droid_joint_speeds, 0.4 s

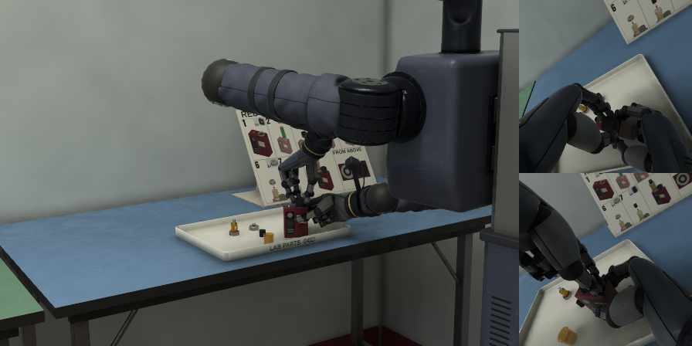R joints 31 32 -74 115 -28 -64 151, 511 -3 51, 54 73 -42, 80 -60 0, 23, tips 16 27 124, 25 64 126, 6 65 124, -10 43 56, -22 42 51. L joints 97 15 -112 109 53 -78 109, 507 -6 101, 1 -1 -100, -100 -9 -1, 19, tips 15 -29 124, 24 -63 126, 7 -64 126, -10 -43 56, -22 -42 51. Torso joints 630. Base. Camera -810 1141 532, 77 -60 -21, -62 -79 -2

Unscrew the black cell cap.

[0.01, 0.00, 0.00, 0.01, 0.01, -0.01, -0.01, 0.92, 0.000, 0.000, 0.000, 0.000, 0.000, 0.000, 0.000, 0.000, 0.000, 0.000, 0.000, 0.000, 0.000, 0.000, 0.000, -0.13, -0.35, 0.17, -0.47, 0.46, -0.76, 0.94, 0.95, 0.000, 0.002, 0.001, 0.000, 0.000, 0.000, 0.000, 0.000, 0.000, 0.000, 0.000, 0.000, 0.000, 0.000, 0.000, -0.005, 0.000, 0.000, 0.000]
